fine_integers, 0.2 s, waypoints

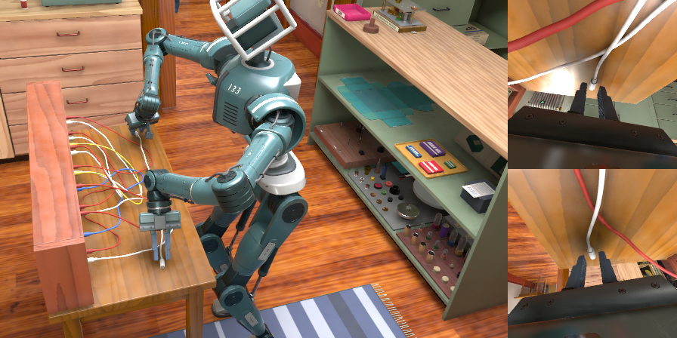R 358 -328 898, 15 -55 -82, 96 27 0, 24. L 408 337 899, 9 57 -82, -99 17 1, 21. Base. Camera 606 1405 1979, -32 -75 -58, -94 34 7
35791,-32753,89831,15825,20766,-5000,2430,40789,33736,89861,-16926,20090,5396,2090,0,0,0

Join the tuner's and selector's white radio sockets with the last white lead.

35874,-33060,88832,15820,20779,-4967,2430,40844,34014,88861,-16944,20068,5390,2090,8,-5,-4
